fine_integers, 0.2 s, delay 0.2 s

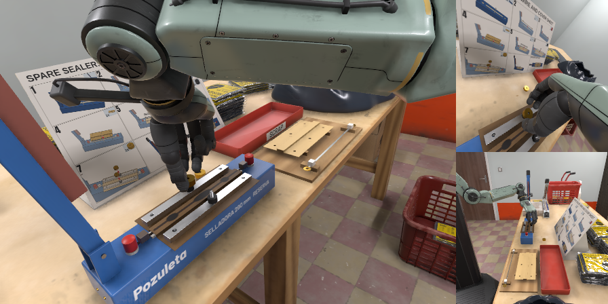R 114 602 107, 0 0 -100, 99 17 0, 34, tips 19 30 149, 31 83 150, 8 83 149, -13 48 80. Base. Camera -239 407 352, 83 28 -48, 27 -96 -9
11447,60179,10689,-20272,-23985,-7,3357,1930,3007,14907,3081,8267,14982,824,8281,14946,-1345,4783,7973,0,0,0

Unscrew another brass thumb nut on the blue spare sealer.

11474,60104,9815,-20262,-23988,-23,3145,1927,3080,14900,3081,8118,14973,823,8084,14944,-1346,4838,7997,15,-1,0
